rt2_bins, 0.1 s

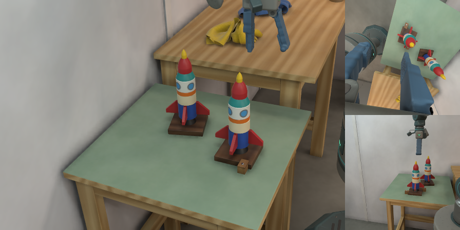R 403 264 333, 0 0 -100, 100 0 0, 70. Base. Camera 151 1320 823, 36 -77 -54, -92 -38 -7

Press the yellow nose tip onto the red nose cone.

1 128 128 128 128 128 128 57 128 128 128
